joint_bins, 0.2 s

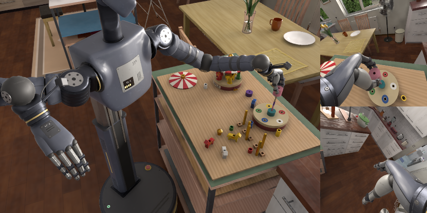R joints 67 124 -36 132 112 -71 20, 304 -408 1329, 0 0 -100, 100 0 0, 96, tips 15 -12 123, 21 106 124, 4 106 125, -13 107 122, -28 104 102. L joints 25 44 -4 95 6 -100 94, 551 542 1084, 35 3 -93, 6 -100 -1, 31, tips 15 -22 124, 24 -67 125, 6 -68 125, -10 -43 56, -22 -42 51. Torso joints 847. Base. Camera 796 -569 1903, -51 54 -67, 76 65 -5

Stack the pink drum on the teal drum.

128 128 128 128 128 128 128 255 128 128 128 128 128 128 128 128 128 128 128 128 128 128 128 124 126 128 126 126 134 130 42 128 128 128 128 128 128 128 128 128 128 128 128 128 128 128 128 128 128 128
